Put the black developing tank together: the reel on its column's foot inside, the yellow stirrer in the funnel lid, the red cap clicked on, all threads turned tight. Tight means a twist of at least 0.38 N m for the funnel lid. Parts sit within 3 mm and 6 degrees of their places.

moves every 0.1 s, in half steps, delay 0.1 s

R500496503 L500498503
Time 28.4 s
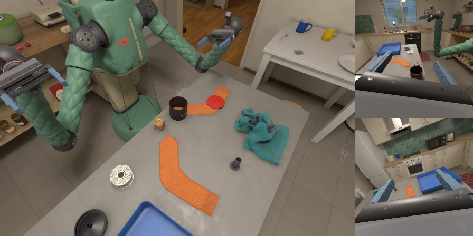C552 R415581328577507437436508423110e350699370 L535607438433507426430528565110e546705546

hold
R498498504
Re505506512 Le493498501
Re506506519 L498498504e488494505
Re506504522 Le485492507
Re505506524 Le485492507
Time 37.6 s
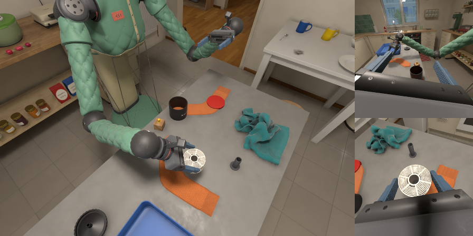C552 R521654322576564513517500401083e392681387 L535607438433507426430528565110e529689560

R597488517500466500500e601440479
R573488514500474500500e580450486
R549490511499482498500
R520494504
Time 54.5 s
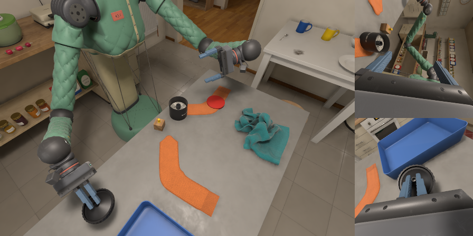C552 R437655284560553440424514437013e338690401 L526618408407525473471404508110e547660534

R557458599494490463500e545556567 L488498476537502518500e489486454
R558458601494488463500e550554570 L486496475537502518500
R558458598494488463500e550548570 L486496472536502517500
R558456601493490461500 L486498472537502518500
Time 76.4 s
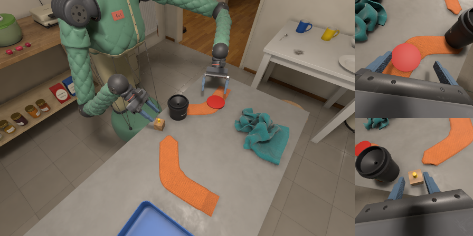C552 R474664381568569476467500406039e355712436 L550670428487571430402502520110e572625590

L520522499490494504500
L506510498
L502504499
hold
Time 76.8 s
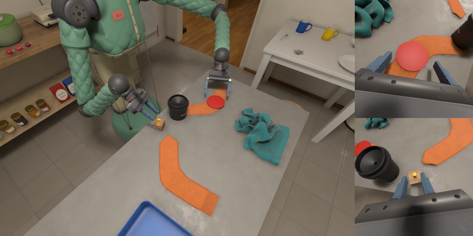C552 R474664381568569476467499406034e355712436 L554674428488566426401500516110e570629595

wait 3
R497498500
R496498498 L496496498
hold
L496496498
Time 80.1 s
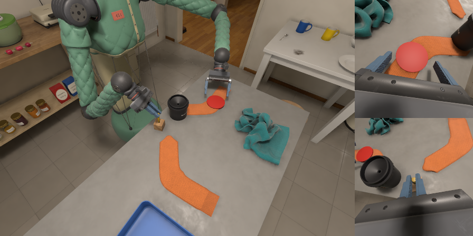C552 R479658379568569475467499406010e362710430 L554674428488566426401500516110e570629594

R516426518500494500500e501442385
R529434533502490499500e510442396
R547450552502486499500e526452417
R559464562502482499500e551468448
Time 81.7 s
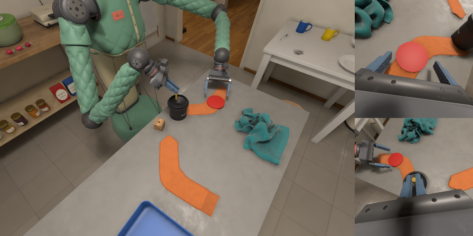C552 R501641400572569490486500401010e378696403 L554674428488566426401500516110e570629594

R509532508
R504532505497500500500
R498528501
R497526500500500500500e486512517
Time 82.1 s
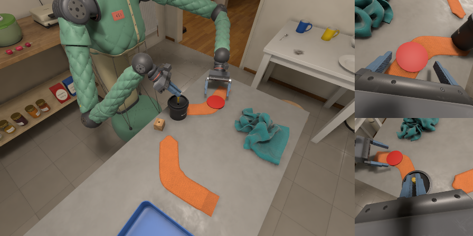C552 R503648401572569489486499401010e375698406 L554674428488566426401500516110e570629594

R497522500
R498522501
R498526501
R497530500
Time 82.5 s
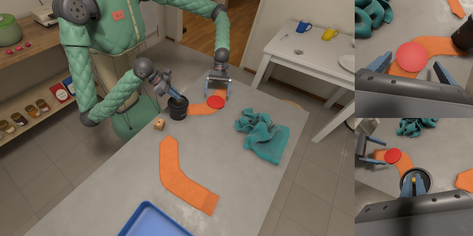C552 R503653401572569490486499401010e372700409 L554674428488566426401500516110e570629594

R497530500
R497528500
R498520501
R498510501
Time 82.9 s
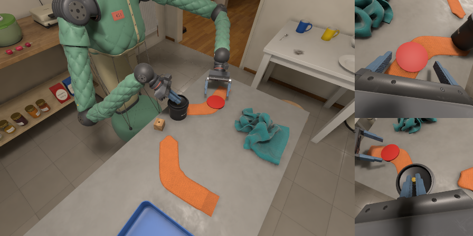C552 R503659401572569490486499401010e367702412 L554674428488566426401500516110e570629594

R498504501
hold
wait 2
R497498500500500500510
hold
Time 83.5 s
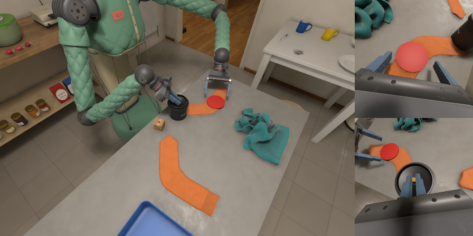C552 R503661401572569490486499401010e366702413 L554674428488566426401500516110e570629594

hold
hold
hold
R498496501
R498490501 L497500500
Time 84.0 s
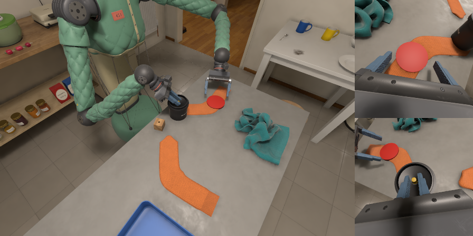C552 R503661401571569490486499401020e366702413 L554674428488566426401500516110e570629594

R498482501 L496502495
R493468501499498498500e519496491 L495508488
R483454499500496497500 L496516480
R462452496500490494500 L496520477
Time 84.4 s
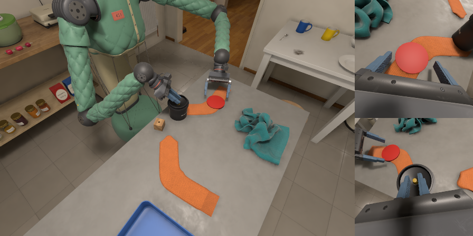C552 R502657401572569490487499401020e368702412 L554676426488566426401500516110e570630593

R434468491502482493500 L496522474
R409488489501476492500 L494518478
R399498490501472489500e373488509 L494512484
R411502492499476490540e390488516 L496504493
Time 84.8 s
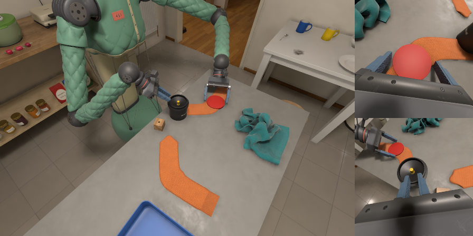C552 R488651399576565500500500400020e355699408 L553680421488566426401500516110e569633588

R438504495499482493540
R466502498500490497540
R487500500502496499540
R496498501500500500540
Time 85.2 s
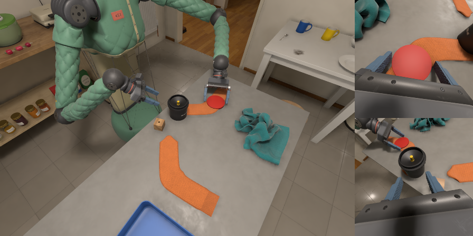C552 R477652398578561509512500401060e337697411 L553681421488566426401500516110e569634587

R500498503500500500540
R498496501500500500540 L498496501500498500460
R498496501500500500527 L498496501500498500460
L498498501500500500460
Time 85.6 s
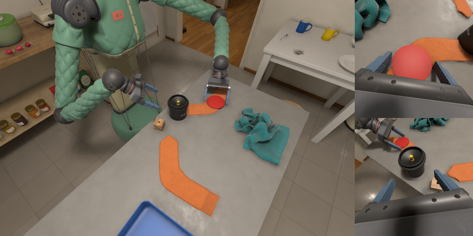C552 R476652398578561509512500401109e336697412 L553681420489566426401500515103e569634586

R500498503 L500498503500500500490
L500492503500500500490
L498480501500500500490
L496460501
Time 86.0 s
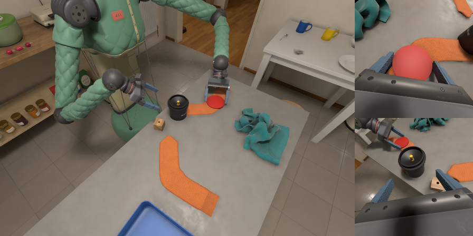C552 R476652398578561509512500401110e336697412 L553680420489566426401500515101e569634587

L492438499e511474491
L480420496e512468487
L468414491e511470480
L450420485e508482469
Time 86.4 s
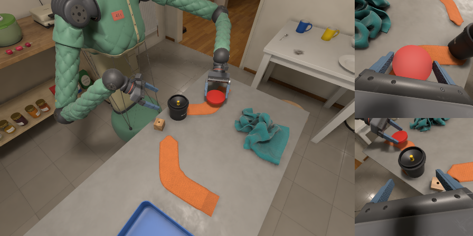C552 R476652398578561509512500401110e336697412 L551668420489567426401500515101e571629586

L434430478500498500500e506490458
L421442473e504496449
L413448470e501500441
L409462471500498500500e498506436
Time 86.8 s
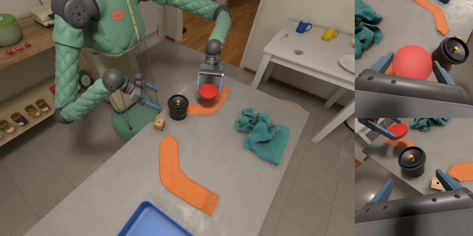C552 R476652398578561509512500401110e336697412 L537654415490567426401500514101e573626579

L409472471
L421480476498498501500
L444490485498498501500
L468494493
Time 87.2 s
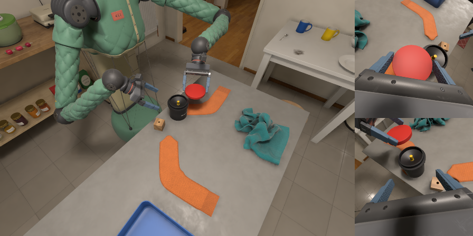C552 R476652398578561509512500401110e336697411 L520650409490566426401500513101e572627567

hold
hold
L500498503
hold
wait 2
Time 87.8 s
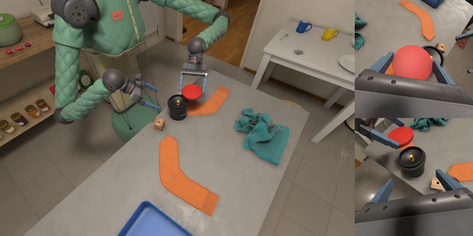C552 R476652398578561509512500401110e336697412 L517650408491566426401500512101e571629564

L501498504
R500496506 L502498506
hold
hold
hold
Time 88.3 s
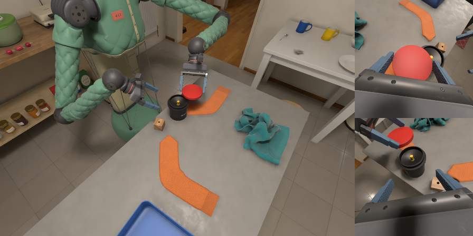C552 R476652398578561509512500401110e336697412 L518650408491566426401500512101e571629564

L487496498
L474498491
L453500480
L438502471499500498500e487514442
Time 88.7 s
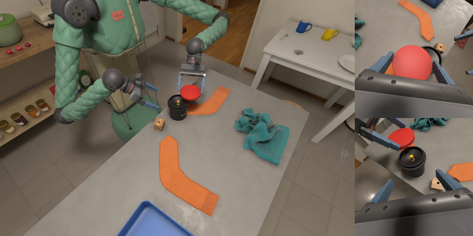C552 R476652398578561509512500401110e336697412 L515650407491566426401500512101e570630562

L433502468
L440506473
L456514483
L479520494
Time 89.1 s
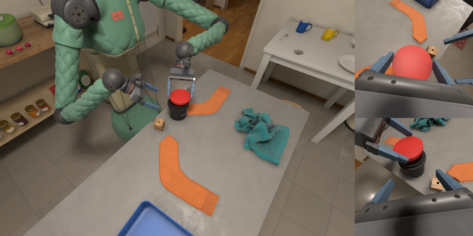C552 R476652398578561509512500401110e337697411 L502652400491566425401501512101e567633551

L493522501
L500522503
L500516503
L500510503
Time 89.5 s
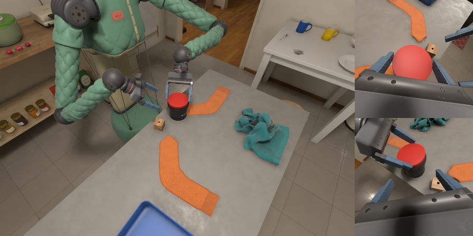C552 R476652399578561509512500401110e337697411 L500657400491566425401501512101e565637550

hold
hold
L498500501500500500510
R501498502 L498500501500500500508
hold
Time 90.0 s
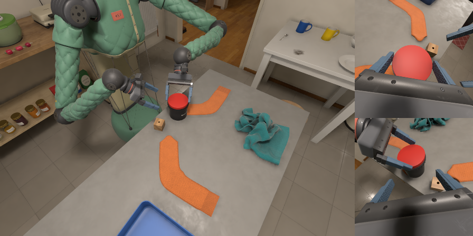C552 R476652398578561509512500401110e337697411 L500657400491566425401500512101e565638550

hold
hold
L500490506
L500484506
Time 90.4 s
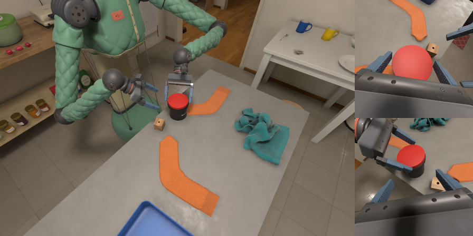C552 R477652398578561509512500401110e337697411 L500658399491566425401500512109e565638550

L498476504e506484495
L498474504
L500478503
hold
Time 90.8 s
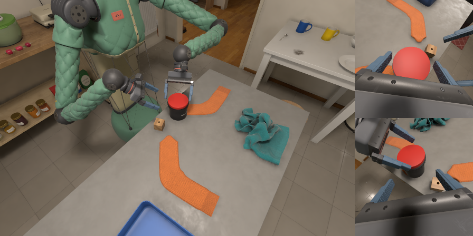C552 R477652398578561509512500401110e337697411 L500654400491566425401501512109e566636549

L500496503
L500496503500500500460
hold
hold
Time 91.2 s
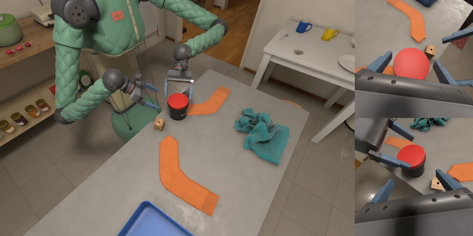C552 R477652398578561509512500401110e337697411 L500653400491566425401500512101e566635549

hold
L500498503
L500502503
L498506504
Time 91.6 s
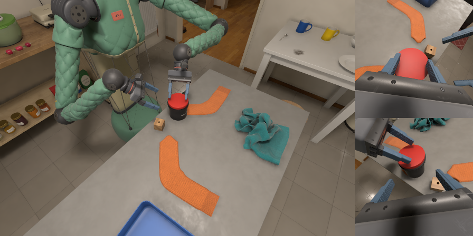C552 R477652398578561509512500401110e337697411 L500653400491566425401500512069e566635549

L498516504
L500522503
L500526503
L500534503
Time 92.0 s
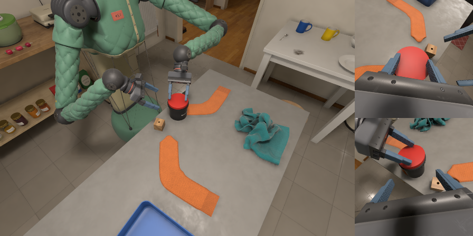C552 R476652398578561509512500401110e337697411 L500655400491565425401500512069e566637550

L500540500
L502542499
hold
hold
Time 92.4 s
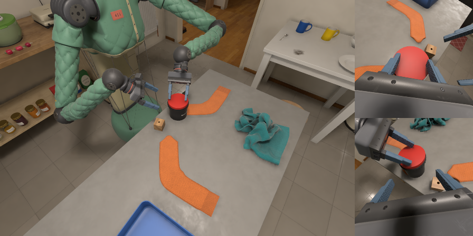C552 R476652399578561509512500401110e337697412 L500656400490563423401500513069e565639551

hold
hold
L500532500
L498520501
L498494504e507476486
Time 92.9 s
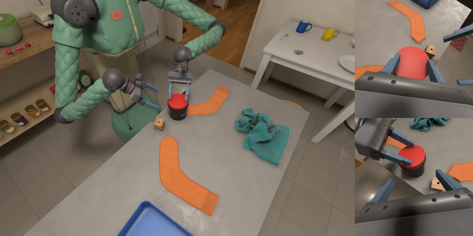C552 R477652398578561509512500401110e337697411 L500656400490563423401500513069e565639552

L498464510e514462488
L501432528e520452504
L502410551502500499540e524450524
L505408570502500499540e525450542
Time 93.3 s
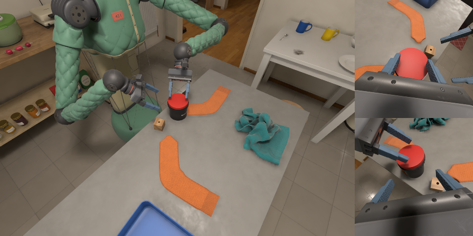C552 R477653398578562509512500401110e337697411 L501650402491566425401500512069e567634551

L506418571500500500536e524452546
L505440554e517466538
L504460536
L503482516
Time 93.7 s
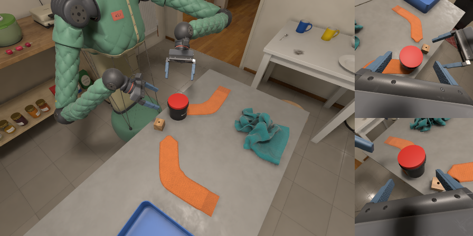C552 R476652399578561509512500401110e337697411 L502634415491566425401500512110e572624560

L501492507
hold
hold
hold
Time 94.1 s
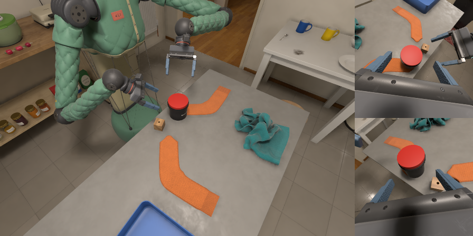C552 R477652398578561509512500401110e337697411 L502632417491566425401500512110e573623561

hold
hold
hold
hold
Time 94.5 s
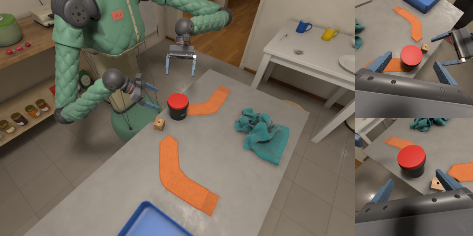C552 R477652398578561509512500401110e337697411 L502632417491566425401500512110e573623561

hold
hold
hold
hold
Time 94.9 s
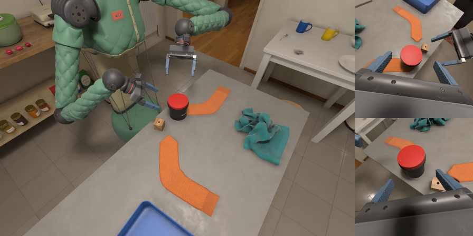C552 R477652398578561509512500401110e337697411 L502632417491566425401500512110e573623561

done
